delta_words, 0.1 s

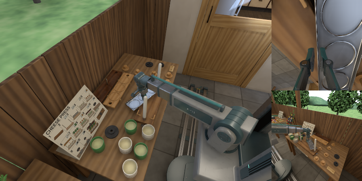R 61 941 788, 18 98 -3, -63 14 76, 10. Base. Camera 1030, -1 73 68, 100 1 0

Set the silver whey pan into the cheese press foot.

R down 2 tipaway 0
